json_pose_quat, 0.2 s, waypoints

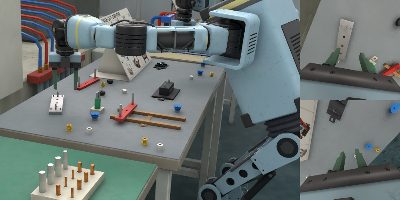R 452 -205 138, 0 1 -100, -54 -84 0, 31. L 576 472 76, 0 0 -100, -76 -65 0, 60. Base. Camera -472 1680 581, 47 -82 -32, -86 -51 6
{"right": {"position": [0.452, -0.205, 0.138], "rotation": [0.003, -0.960, 0.279, 0.002], "gripper": 0.031}, "left": {"position": [0.576, 0.472, 0.076], "rotation": [0.001, -0.907, 0.421, 0.003], "gripper": 0.060}, "base": [0.000, 0.000, 0.000]}

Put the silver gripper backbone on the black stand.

{"right": {"position": [0.452, -0.207, 0.135], "rotation": [0.001, -0.960, 0.278, 0.003]}, "left": {"position": [0.596, 0.491, 0.064], "rotation": [0.006, -0.901, 0.434, 0.000]}, "base": [-0.001, 0.000, 0.000]}
